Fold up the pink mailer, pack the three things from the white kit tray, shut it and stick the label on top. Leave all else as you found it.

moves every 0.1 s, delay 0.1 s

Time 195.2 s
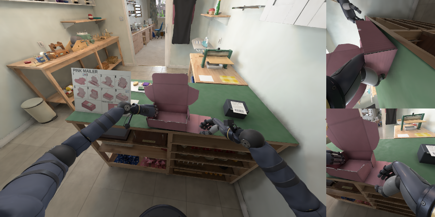C542 R553619341436574520524494597025t515527624i521567625m504567625r487568622l473570609e614613241 L483630384518568571403500524004t515463623i521444625m504444623r487446622l472443609e406599294 E502542

R507501506503492499500t500498500
R513501510506486500500t500497500i500503500m500503500r500503500l500503500
R517501512507484500500
R517500512507484499500t500497500i500503500m500503500r500503500l500503500
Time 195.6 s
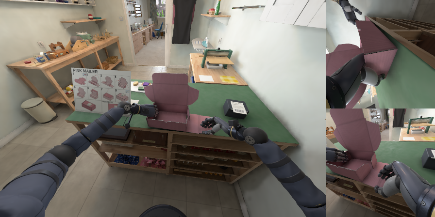C542 R557619344434574515510488599030t515524624i521569625m504569625r487570622l473572609e618608242 L483630384518568571403500524004t515463623i521444625m504444623r487446622l472443609e406599294 E502542

R516499511507485499500r500502500
R515500509508485499500t500497500i500503500m500503500r500503500l500503500
R514501508508485498500
R512500507508485498500t500497500i500503500m500503500r500502500l500503500
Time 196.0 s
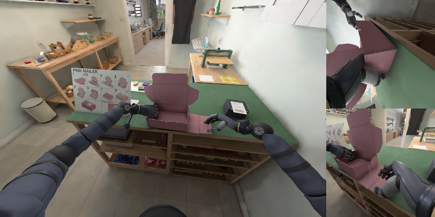C542 R564619348433574507484476596037t515521624i521573625m504573625r487574622l473576609e622603246 L483630384518568571403500524004t515463623i521444625m504444623r487446622l472443609e406599294 E502542

R509500505507486499500
R508500504507487499500t500497500i500502500m500502500r500502500l500502500 Lt503467483r501505497
R506500504507488498500
R504500503507488498500t501497500i500502500m500502500r500503500l500502500
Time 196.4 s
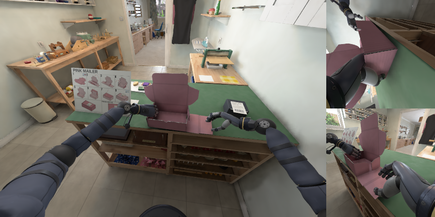C542 R568618349433574502468468589041t514519624i521575625m504575625r487575622l473578609e620605250 L483630384518568571403500524004t515463623i521444625m504444623r487446621l472443609e406599294 E502542

R502501501508489498500 Lr501507497
R500502500508490498500t500497500i500503500m500503500r500503500l500503500
R500503498509491496500t500498500
R500505496511492495500t500498500i500502500m500502500r500502500l499503500
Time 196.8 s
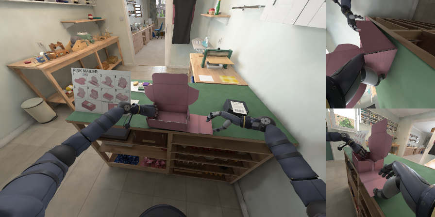C542 R569619349435576501453459578047t515516624i521577625m504578625r487578622l473580609e617606254 L483630384518568571403500524004t515463623i521444625m504444623r487446621l472443609e406599294 E502542

R500507494513493494500
R500508493514494494500t500498500i500502500m500502500r500502500
R500508492515495493500l500501500
R500510490516496493500t500498500i500502500m500502500r500502500l500502500
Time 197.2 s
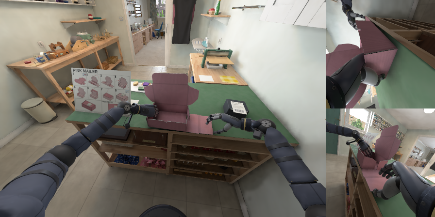C542 R569622346442581510442450564050t515514624i521579625m504580625r487580622l472582609e616608252 L483630384518568571403500524004t515463623i521444625m504444623r487446621l472443609e406599294 E502542

R501510489516497493500
R501510490515497494500
R500506495509498496500
hold
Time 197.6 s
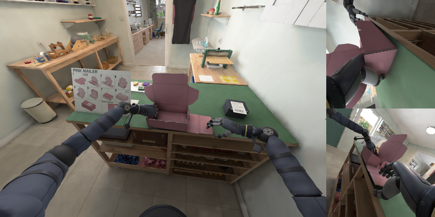C542 R570626342449582526434443549053t515513624i521581625m504581625r487582622l472584609e615612244 L483630384518568571403500524004t515463623i521444625m504444623r487446621l472443609e406599294 E502542

hold
hold
R495506501504498500500
R489510503508496499500
R482508508e491507506
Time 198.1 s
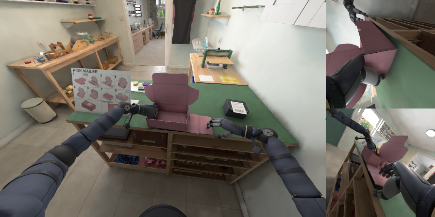C542 R569626343449581528433442546053t515513624i521581625m504581625r487582622l472584609e614613243 L483630384518568571403500524004t515463623i521444625m504444623r487446621l472443609e406599294 E502542

R478501513e494503512
R481488514499499499500e499498517 L499508500502501501500
R485475514498499497500e504491521 L500508499502501503500
R485465514497498493500e510482528 L501508499503501505500
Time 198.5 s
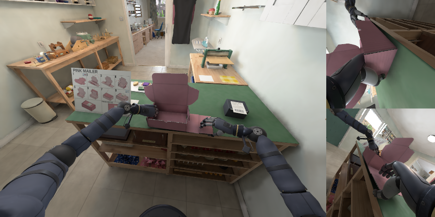C542 R561626347449580530431441542053t515512624i521581625m504581625r487582622l472584609e611615248 L483630384518568571403500525004t515463623i521444625m504444623r487446621l472443609e406599294 E502542

R481461514495497491500 L501508499503500506500
R474461512495497491500 L501508499502500505500e499498501
R467465510495497492500 Lt503467483i499517492r501504498e499498500
R460471510496497492500
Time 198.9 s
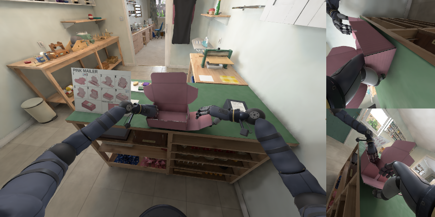C542 R554611352458588523423452542054t515511624i521581625m504581625r487582622l472584609e614606262 L483630384513567573403492525004t515463623i521444625m504445623r488448620l472443609e406598295 E502542

R456476511496497493500
R452486512496497493500t500503500
R453493512496498493500
R473496507498499496500t500504500 L500508499500501501500
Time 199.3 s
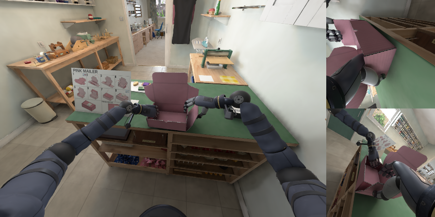C542 R533601356468594515416465541055t515510624i521581625m504581625r487582622l472584609e604600283 L483630384513567574403492524004t516463623i522444624m504445623r488448620l472443609e406598295 E502542

R500495501500499500500
R526490494503499505500
R542484490505500509500t501503500l500499500
R548488491507500512500
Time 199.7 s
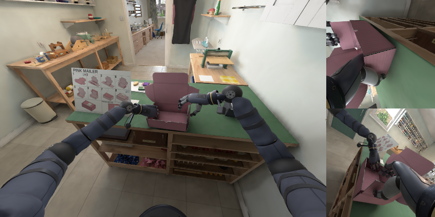C542 R533598356468594515415465540053t515513624i521581625m504581625r487582622l472584609e606599282 L484630384513566574403492525004t516463623i522444624m504445623r488448620l472443609e406598295 E502542

R548496494508500513500t500502500r500497500l500497500
R550506498511500513500t500505500i500497500m500499500r500498500l500498500
R552514500513501513500t500510499i500494500m500497500r500496500l500497500
R551520501512501511500t501518497i500490499m500494499
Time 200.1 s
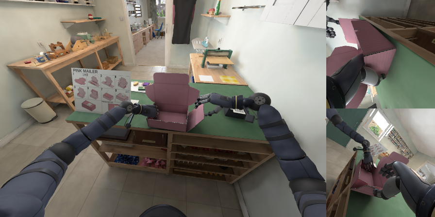C542 R553595353452583527424445534051t515515624i521580625m504581625r487580622l472582609e614603267 L483630384513566574403491524004t516463623i522444624m504445623r488447620l472443609e406598295 E502542

R547522502511501509500t501518497i500490499m500493499r500496500l500496500
R536522502508500507500t500497501i500499500m501500500
R526522501504500506500t499491502i500501501m500498501r500496500l500497500
R520522501502500504500m500497501r500497500l500497500
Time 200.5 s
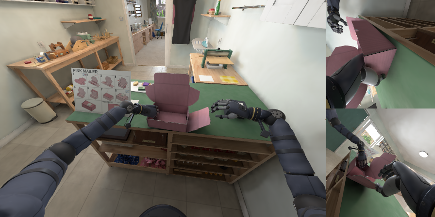C542 R572603354441570540433430525026t516532622i521570625m504575624r487576622l472578609e613610258 L483630384512566574403491524004t516463623i522444624m504445623r488447621l472443609e406598296 E502542

R516523501501500503500t499499500i500497500m500497500r500496500l500496500
R512523501t500502500m500495500r500496500l500495500
R507521501500500501500t500504500m500499500
R503514501t501511498i500495499m500497499
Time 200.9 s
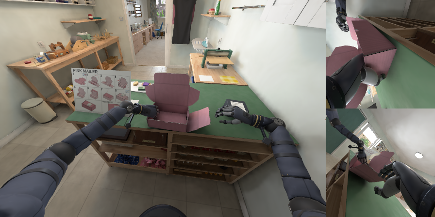C542 R580612354438566542437426523034t515523624i521570625m504572625r487572622l472574609e610612257 L483630384512566574403491524004t516463623i522444624m504445623r488447621l472443609e406597295 E502542

Rt500501500i500499500m500499500
Rt501507498i500495499m500497499
Rt499495502i500502501m500499501
Rt500496501 Lt503466482
